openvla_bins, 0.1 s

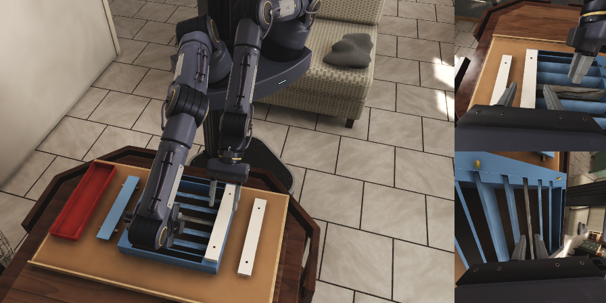R -144 193 1067, 16 5 99, 17 -98 2, 18. L -11 146 1054, -14 98 11, -97 -16 17, 56. Base. Camera 1749, -2 -67 -74

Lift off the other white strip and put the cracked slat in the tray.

128 128 128 128 128 128 41 128 128 128 128 128 128 129 128 128 128
